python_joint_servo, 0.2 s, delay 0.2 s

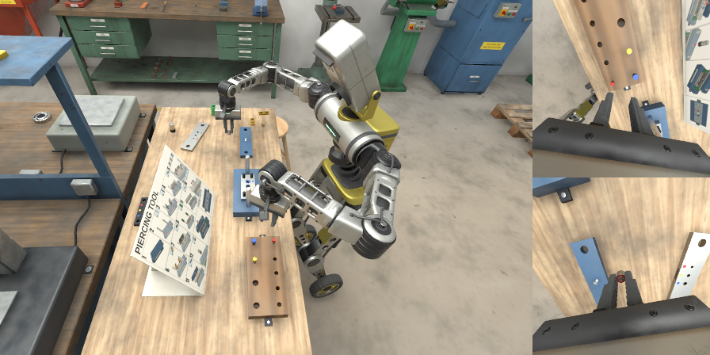R joints 78 71 -73 107 87 -96 -40, 411 -348 110, 0 0 -100, 97 -26 0, 15. L joints 101 52 -89 108 99 -97 101, 419 219 176, 0 1 -100, 70 -71 0, 29. Torso joints 416. Base. Camera 631 694 921, -26 -64 -73, -95 32 5
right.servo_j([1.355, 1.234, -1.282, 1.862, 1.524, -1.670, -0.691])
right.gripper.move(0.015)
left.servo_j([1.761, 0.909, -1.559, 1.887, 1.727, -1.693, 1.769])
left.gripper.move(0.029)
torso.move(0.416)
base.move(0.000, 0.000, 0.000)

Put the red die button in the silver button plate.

right.servo_j([1.372, 0.933, -1.282, 1.782, 1.479, -1.715, -0.481])
right.gripper.move(0.000)
